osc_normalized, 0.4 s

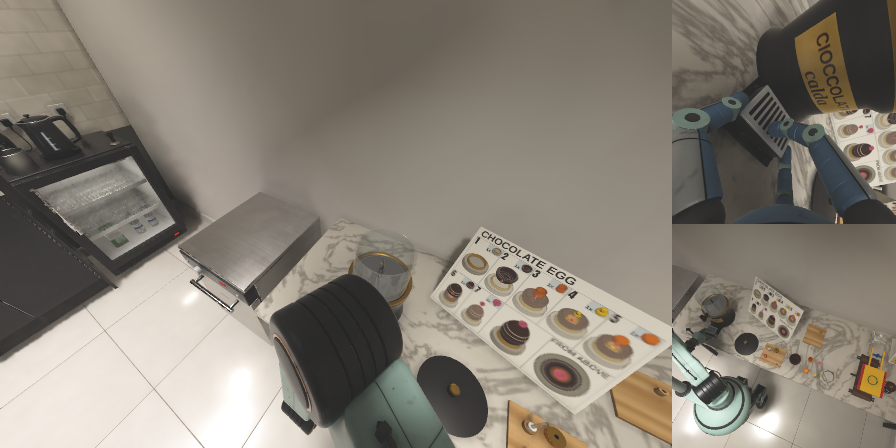R 310 347 51, 89 -2 -46, 22 -86 45, 61, tips 0 -52 147, -11 -6 137, -43 27 146. Base. Camera 44 253 744, 63 38 -68, 52 -86 0

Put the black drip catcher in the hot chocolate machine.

[0.009, -0.009, -0.016, 0.018, 0.039, 0.000, 0.35, 0.000, -0.013, 0.001, 0.000, 0.000, 0.000, -0.003, 0.027, 0.009, 0.000, 0.000, 0.000]
